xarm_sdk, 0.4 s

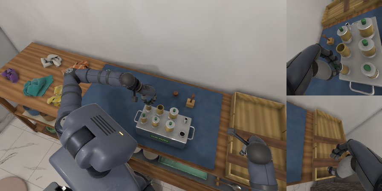R 511 -370 269, 0 0 -100, 99 -17 0, 25, tips 14 27 124, 24 67 125, 7 66 125, -10 41 66, -22 39 59. L 468 139 211, 0 0 -100, -77 63 0, 6, tips 15 -36 125, 24 -57 125, 6 -56 126, -10 -43 56, -22 -42 51. Base. Camera 32 -200 1029, 45 39 -81, 65 -76 -1
right.set_servo_cartesian([510.7, -369.7, 268.9, 179.8, 0.2, 80.2])
right.set_gripper_position(217)
right.move_thumb(14.4, 27.1, 124.5)
right.move_index(23.8, 66.8, 125.5)
right.move_middle(6.7, 66.5, 125.1)
right.move_ring(-9.8, 40.7, 66.4)
right.move_little(-21.6, 39.4, 59.0)
left.set_servo_cartesian([468.4, 139.2, 211.0, 179.9, -0.3, -129.3])
left.set_gripper_position(57)
left.move_thumb(15.2, -35.5, 124.7)
left.move_index(24.0, -57.3, 125.4)
left.move_middle(6.5, -56.5, 125.8)
left.move_ring(-10.2, -43.0, 56.1)
left.move_little(-21.7, -41.7, 51.2)
base.move(0.0, 0.0, 0.0)

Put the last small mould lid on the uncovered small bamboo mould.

right.set_servo_cartesian([510.7, -369.7, 269.0, 179.8, 0.2, 80.2])
right.set_gripper_position(218)
right.move_thumb(14.5, 27.0, 124.5)
right.move_index(23.7, 67.1, 125.4)
right.move_little(-21.7, 39.3, 58.5)
left.set_servo_cartesian([469.2, 140.4, 226.8, 179.9, -0.3, -129.3])
left.set_gripper_position(105)
left.move_thumb(14.0, -34.1, 124.8)
left.move_index(23.7, -59.6, 125.5)
left.move_middle(6.5, -58.7, 125.9)
left.move_ring(-10.3, -43.3, 56.0)
left.move_little(-21.3, -41.7, 51.2)
